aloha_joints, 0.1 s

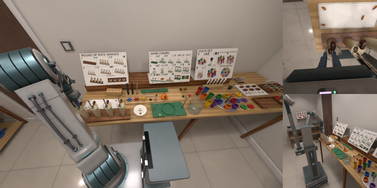R joints 52 27 -4 103 5 54 30, 346 -392 175, -1 8 -100, -100 -3 0, 18. Torso joints 524. Base. Head -95 47. Camera -83 70 736, -6 -69 -73, -100 8 0
[0.907, 0.478, -0.065, 1.797, 0.083, 0.935, 0.523, 0.16, 0.524, 0.000, 0.000, 0.000, -1.654, 0.812]

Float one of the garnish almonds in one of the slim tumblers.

[0.934, 0.502, -0.061, 1.710, 0.073, 1.001, 0.458, 0.16, 0.524, 0.000, 0.000, 0.000, -1.651, 0.812]
